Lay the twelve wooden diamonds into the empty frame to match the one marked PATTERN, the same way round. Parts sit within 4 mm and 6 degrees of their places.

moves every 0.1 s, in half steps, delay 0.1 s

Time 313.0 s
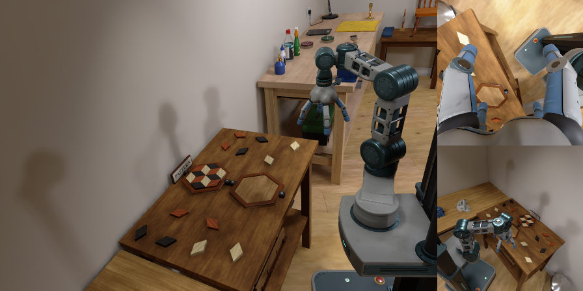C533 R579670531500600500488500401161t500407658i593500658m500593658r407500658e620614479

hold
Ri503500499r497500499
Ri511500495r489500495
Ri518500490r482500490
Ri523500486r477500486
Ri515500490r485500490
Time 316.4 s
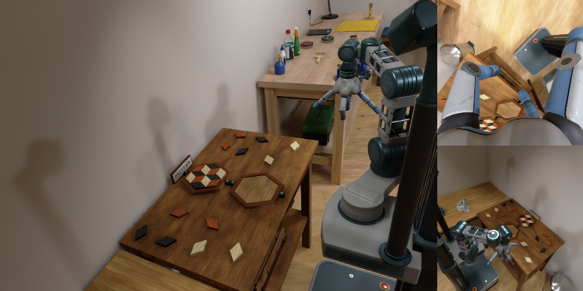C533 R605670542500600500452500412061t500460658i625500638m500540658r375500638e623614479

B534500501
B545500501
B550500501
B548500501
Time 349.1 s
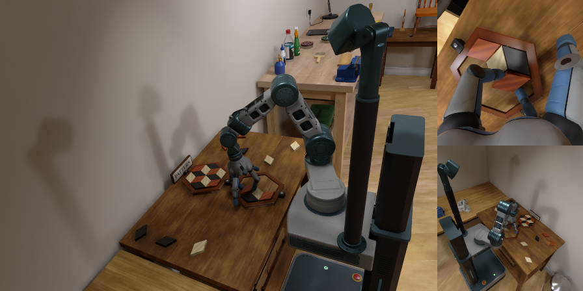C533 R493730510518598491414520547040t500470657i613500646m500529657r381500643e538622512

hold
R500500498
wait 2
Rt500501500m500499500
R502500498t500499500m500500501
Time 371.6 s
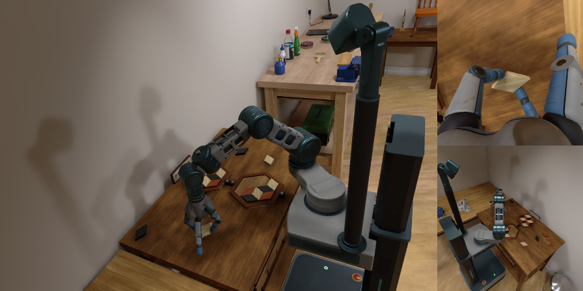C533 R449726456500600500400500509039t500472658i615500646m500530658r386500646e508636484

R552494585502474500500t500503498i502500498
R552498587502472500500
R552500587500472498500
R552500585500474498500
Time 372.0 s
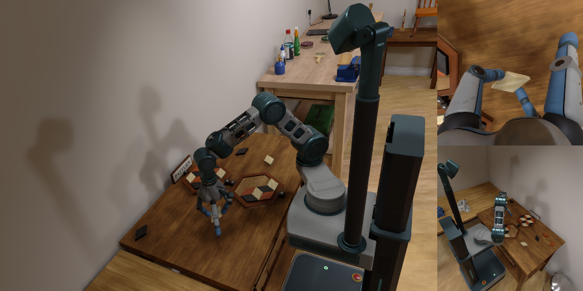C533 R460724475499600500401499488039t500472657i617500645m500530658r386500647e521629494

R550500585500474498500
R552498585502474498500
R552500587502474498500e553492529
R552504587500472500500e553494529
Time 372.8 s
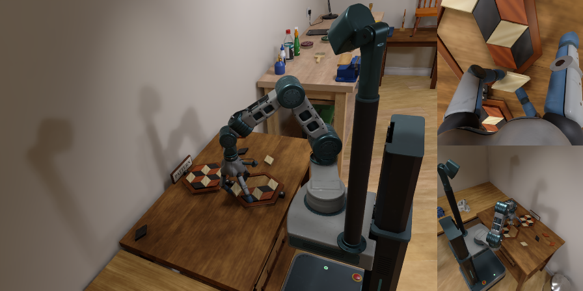C533 R481726510499600500412499452039t500472657i617500644m500530658r386500646e542622508

R513512524500494500500
R507506511500496500500
hold
hold
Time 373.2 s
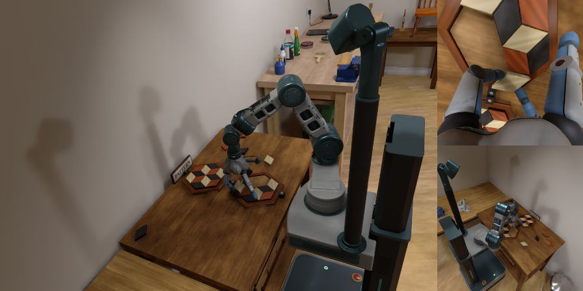C533 R484728514500600500415500447039t500472657i617500644m500530658r386500646e544622509

hold
hold
R496500498500502502500
R494502497498502502500
R496510498498502502500
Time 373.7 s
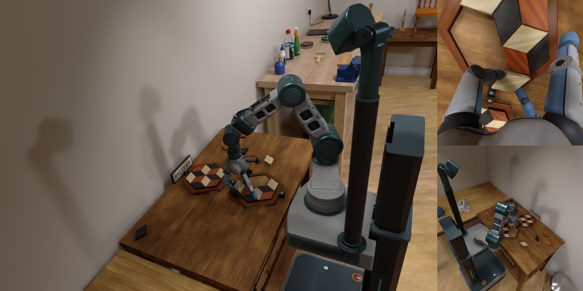C533 R484728514499600500415499448039t500472657i617500644m500530658r386500646e544623509

R500514500
R504510499
R506506499
R504508501495500505500t500502500i501500499m500495498
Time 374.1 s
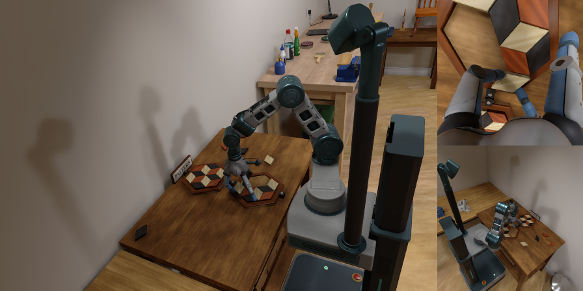C533 R484731513498600499414498449039t500472657i617500644m500530658r386500646e543623509

R502510502493500511500
hold
R502500500
hold
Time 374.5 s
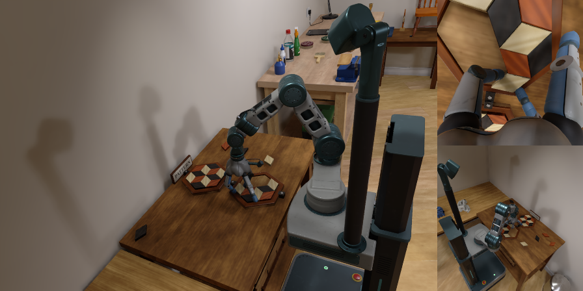C533 R484732514493600496414492449039t500471658i618500644m500529657r386500646e545623510

hold
R500500500t500501499m500498499
R498500498t500500499m500501500
Rt500498500m500502500
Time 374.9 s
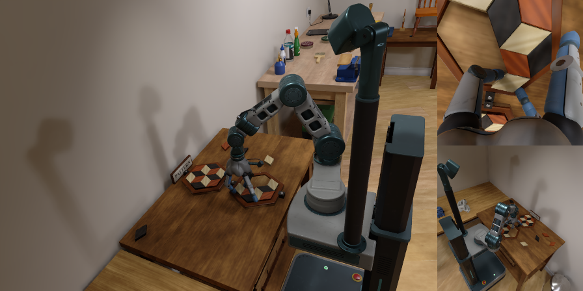C533 R484732514494600496414492449040t500471658i618500644m500530657r386500646e545623510

R498498500t500496500m500504500
R498492500t500489500i502500499m500510500r497500498
R500484502i504500497r493500495
R499474510500504500500i505500496r492500494
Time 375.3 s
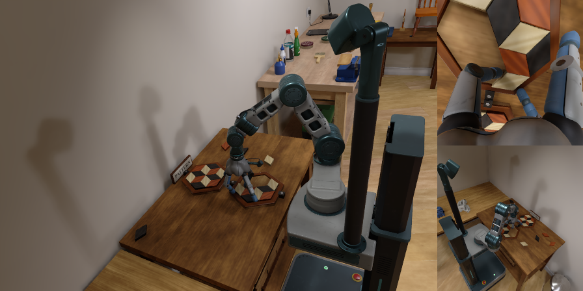C533 R484730514493600496414492449057t500461657i619500643m500538658r384500645e546622510

R497470524500508500500i504500496r493500494
R492472547500516500500i503500497
R489480569500524498500
R485488587500530498500
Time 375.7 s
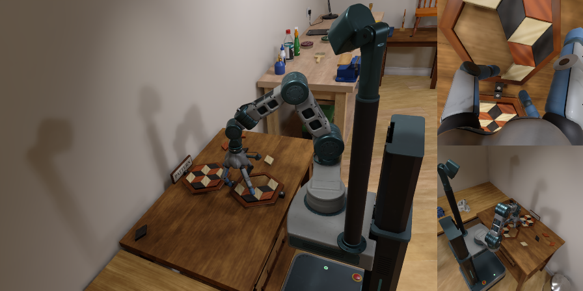C533 R483725523493600497409493459062t500459657i623500639m500540658r377500639e547622513

R484496599502532498500i501500499r499500499
R485500603502534498500
R485500603502536498500
R483500603502536498500e475528541
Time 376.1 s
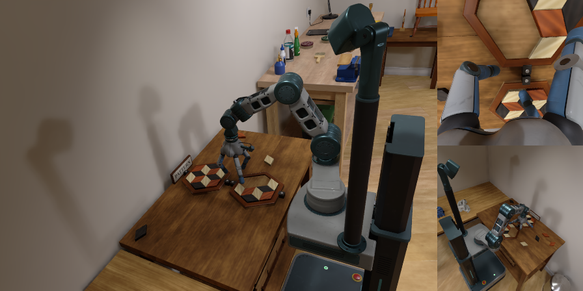C533 R480724542494600499402494479062t500459657i624500638m500540658r376500639e544624519

R483500603500536498500
R485500603500534498500
R483500601502534498500
R483500601502534498500
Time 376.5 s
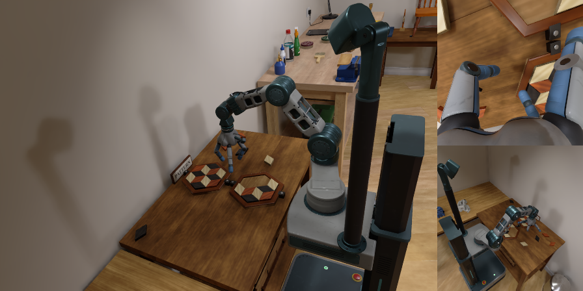C533 R477724564496600500400496506062t500459657i624500638m500540658r376500639e537630529

R483500603502536498500
R483500603500536498500
R483500603500534498500
R483504603502534498500
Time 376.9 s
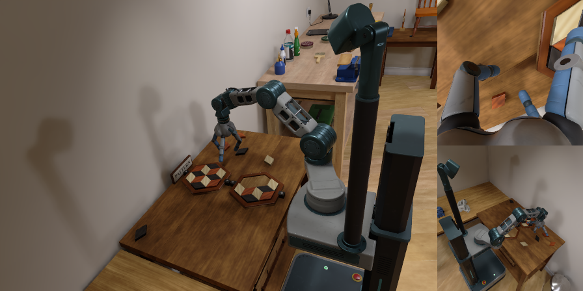C533 R474724586498600500405498532062t500459657i624500638m500540658r376500639e529638540

R484508599502534498500
R485512585500530500500
R489516569500524500500
R492516549502516500500
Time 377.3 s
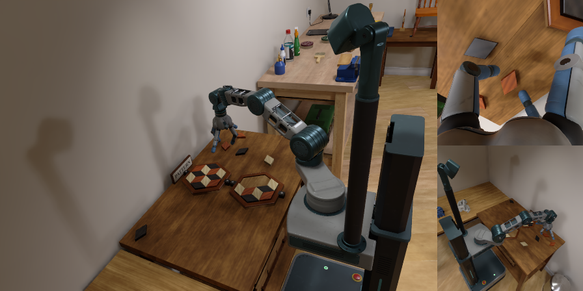C533 R471726606500600499415500553062t500459657i624500638m500540658r376500639e520650551

R492512529502510500500
hold
R499502504
R500500500
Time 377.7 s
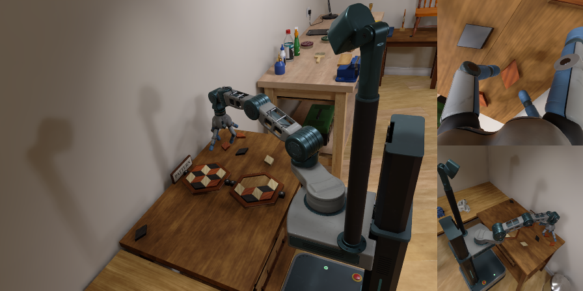C533 R470728611500600500419500558062t500459657i624500638m500540658r376500639e516657555

hold
hold
hold
R498518500t500505500m500495500e502510500
R498534498e499516504
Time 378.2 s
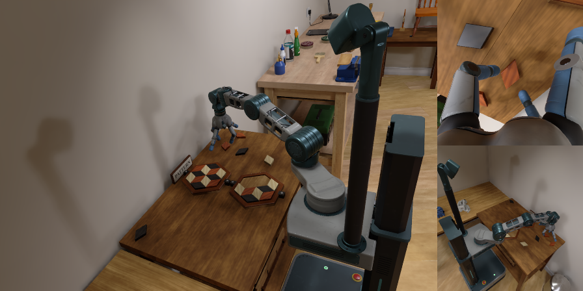C533 R470728611500600500419500558062t500459657i624500638m500540658r376500638e516658555

R500536498t500505500m500495500e502512502
R500526500t500505500m500495500e500508502
R500516500t500505500m500495500e500508502
R498510500t500505500m500495500
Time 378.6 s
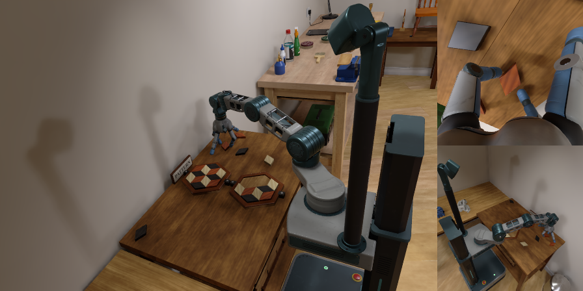C533 R470734611500600500419500558051t500465657i624500638m500535658r376500638e516660556

Rt500505500m500495500
Rt500505500m500495500
Rt500505500m500495500
Rt500502499i499500501m500495498r501500500
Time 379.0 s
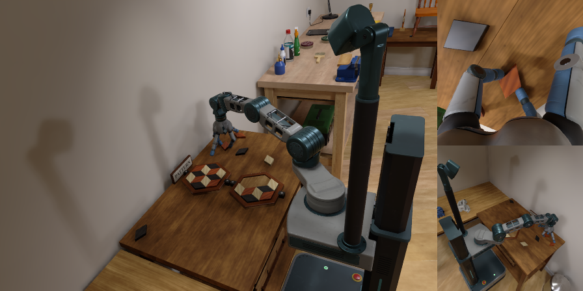C533 R470736611500600500419500558040t500471658i624500638m500530658r376500639e516660556

Ri497500503r503500502
R500496500i496500504r505500504
R502488498i496500504m500496498
R505476489500504498500
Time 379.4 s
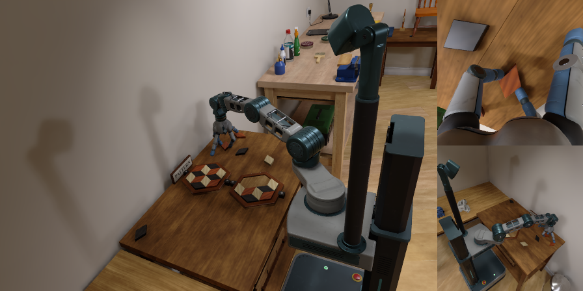C533 R470735611500600500419500558040t500471658i622500640m500529657r379500640e516660556

R511468477500508498500i498500502m500497499r504500503
R519464458498512498500r504500503
R532466438496518498500
R538472420497524496500r503500503
